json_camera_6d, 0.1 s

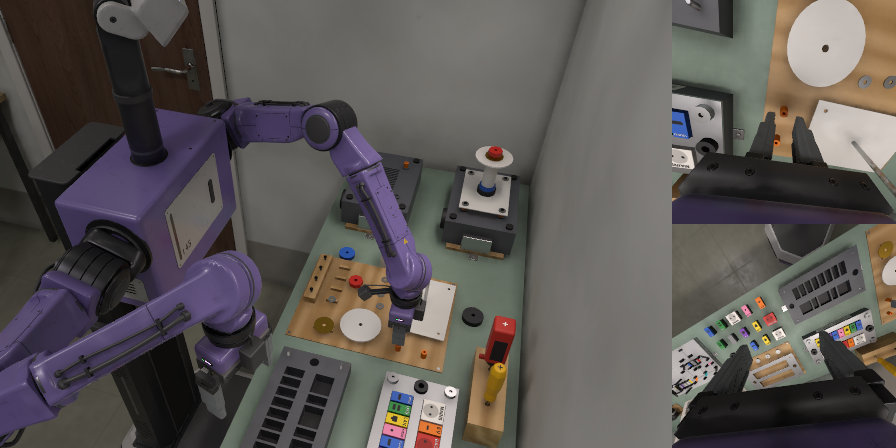R -140 231 820, -1 75 67, 55 -55 62, 94. L 146 251 1274, -1 75 66, 28 -64 72, 26. Base. Camera 1092, 1 -75 -66
{"right": {"position": [-0.140, 0.231, 0.820], "rotation": [-0.833, -0.374, 0.407, 0.553, -0.551, 0.625], "gripper": 0.094}, "left": {"position": [0.146, 0.251, 1.274], "rotation": [-0.960, -0.192, 0.202, 0.278, -0.635, 0.720], "gripper": 0.026}, "base": [0.000, 0.000, 0.000]}

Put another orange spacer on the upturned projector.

{"right": {"position": [-0.140, 0.231, 0.820], "rotation": [-0.833, -0.374, 0.407, 0.553, -0.551, 0.625], "gripper": 0.094}, "left": {"position": [0.146, 0.258, 1.280], "rotation": [-0.960, -0.192, 0.202, 0.278, -0.635, 0.720], "gripper": 0.026}, "base": [0.000, 0.000, 0.000]}
